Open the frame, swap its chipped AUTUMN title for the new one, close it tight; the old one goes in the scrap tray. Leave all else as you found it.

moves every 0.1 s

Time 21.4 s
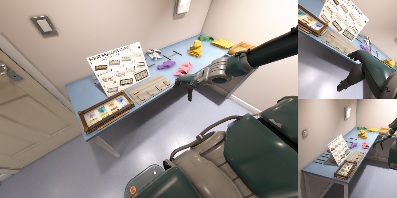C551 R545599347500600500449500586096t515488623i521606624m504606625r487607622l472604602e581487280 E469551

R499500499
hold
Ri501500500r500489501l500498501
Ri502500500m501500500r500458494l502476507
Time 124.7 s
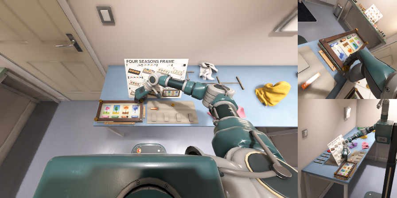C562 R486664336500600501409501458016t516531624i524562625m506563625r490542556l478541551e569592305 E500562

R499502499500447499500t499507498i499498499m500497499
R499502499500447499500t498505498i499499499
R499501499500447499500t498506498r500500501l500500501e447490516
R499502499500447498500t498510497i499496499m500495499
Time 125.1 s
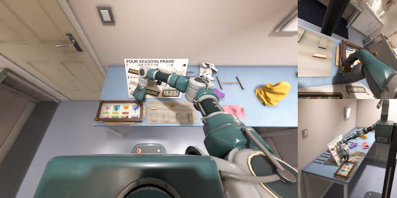C562 R486664336499600501466500406017t516531624i523562625m506563625r490543556l478541551e549589312 E500562

R499501499500447498500t499517495i499493499m500493498
R499501499500448498500t500523492i499489497m500489496
R499501498500458498500t500522492i499490497m500490496r500500499l500500499e468492503
R499501498500471498500t499518494i498492497m500492497
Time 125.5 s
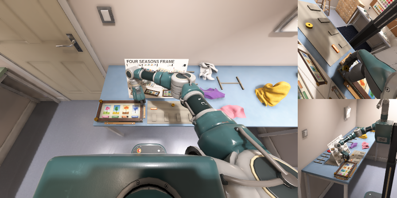C562 R486664337499600500537501407015t516532624i524561625m506563625r490543557l478541552e533585315 E500562

R500501498500484499500t499514496i498495499m500494498
R500501498501494499500t498511497i499496499m501495499
Rt498509497i499497499m501496499
Rt498507498i499498499m501497499
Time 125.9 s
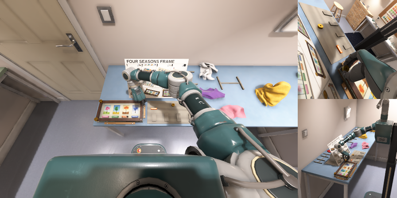C562 R486664337499600500550501413016t515531624i524562625m506563625r490542556l478541551e531584315 E500562

R500500499500500500500t498505499i499499500m500498500
Rr500500501l501500501
hold
Rm500498499r500500502l501500502
R500500499500500500500
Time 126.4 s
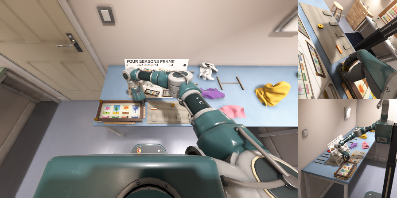C562 R486664337499600500550500413017t515530624i523563625m506563625r490542558l479541552e531584315 E500562

hold
hold
hold
hold
R499501498501502499500t500503499i500499499
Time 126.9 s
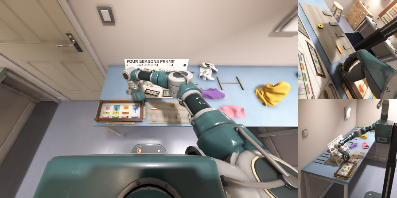C562 R486664337499600500549500413017t514530624i523563625m506564625r490542558l479541553e531584315 E500562

R499502498501506499500t500501500i500499500m500499500
R500502498500514500500t500499500i500501500m500501500
R500501498500525500500t500498500i500502500m500502500
R500501498500538500500t500498500i500503500m500503500
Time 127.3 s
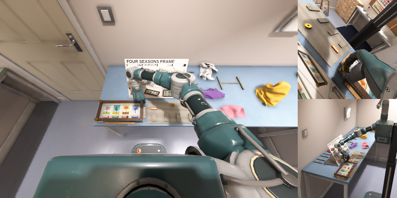C562 R486664336500600500523500403021t514528625i524564625m506565625r490542558l479541553e534586314 E500562

R500500498500548501500t500498500i500503500m500504500e536508496
R501499498500552501500t501497500i500504500
R501499498500553501500r500500501l500500501
R500499498500554501500i500502500r500498503l500498503e551510485
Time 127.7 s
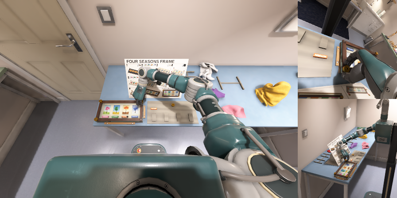C562 R486664336501600500448501415028t515525625i524568625m506568625r490542559l478541553e552591311 E500562

R499499498500554501500r500498504l500499504
R498499498500554501500r500500503l500500503
R498499498501553502500r500501503l500500502e544504479
R499499498501548502500r500500502l500500502
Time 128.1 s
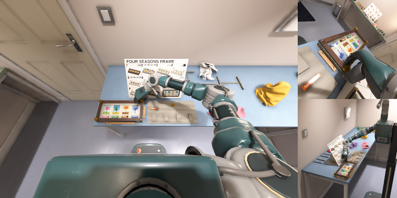C562 R486664336501600500403501477028t515525625i524568625m506568625r490542563l478540557e572593303 E500562

R499499498500542501500r500500502e526505482
R498499498500540501500
R497499498501539501500r500499502l501499501
R497498498501538501500
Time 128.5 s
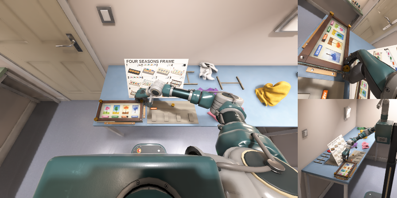C562 R485664335500600500407500536028t515525625i524568625m506568625r490541565l479540559e580596296 E500562

R497499499500540501500
R498499500500546501500
R498499500501551500500
R498499500501553500500
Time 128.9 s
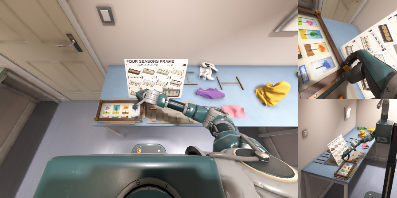C562 R485664336499600500451500587028t515525625i524568625m506568625r490540566l479539559e576611284 E500562

R498499501501553500500
R499500501500554499500e450528483
R499500500500548499500
R499500499500535499500
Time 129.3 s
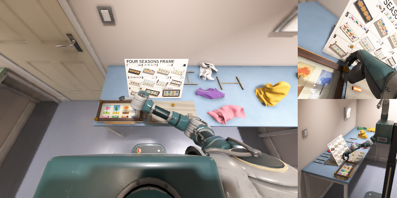C562 R485664336499600500522500598028t515525625i524568625m506568625r490540566l479539559e557624275 E500562

R500500499500521499500
R500500499500509499500
hold
hold
